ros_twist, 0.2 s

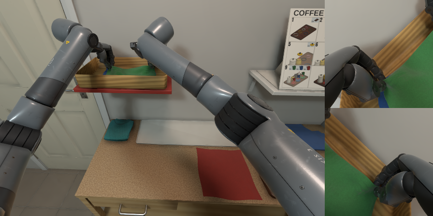R 766 124 423, 21 6 -98, 94 27 22, 0, tips 17 48 120, 25 59 125, 6 57 122, -14 43 56. L 752 324 425, 24 -3 -97, -96 14 -24, 0, tips 19 -42 121, 24 -54 124, 6 -41 121, -14 -42 56. Base. Head 6 38. Camera 136 9 674, 78 8 -62, 10 -99 0

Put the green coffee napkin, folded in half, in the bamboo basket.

right_twist: {linear: {x: 0.002, y: 0.000, z: -0.001}, angular: {x: 0.00, y: 0.00, z: 0.00}}
right_gripper: {position: 0.000}
right_thumb: {thumb_x: 0.000, thumb_y: 0.000, thumb_z: 0.000}
right_index: {index_x: 0.000, index_y: 0.000, index_z: 0.000}
right_middle: {middle_x: 0.000, middle_y: 0.000, middle_z: 0.000}
right_ring: {ring_x: 0.000, ring_y: 0.000, ring_z: 0.000}
left_twist: {linear: {x: 0.000, y: 0.000, z: 0.000}, angular: {x: -0.01, y: 0.01, z: 0.00}}
left_gripper: {position: 0.000}
left_thumb: {thumb_x: 0.000, thumb_y: 0.000, thumb_z: 0.000}
left_index: {index_x: 0.000, index_y: 0.000, index_z: 0.000}
left_middle: {middle_x: 0.000, middle_y: 0.000, middle_z: 0.000}
left_ring: {ring_x: 0.000, ring_y: 0.000, ring_z: 0.000}
cmd_vel: {linear: {x: 0.000, y: 0.000}, angular: {z: 0.00}}
head: {pan: 0.00, tilt: 0.00}
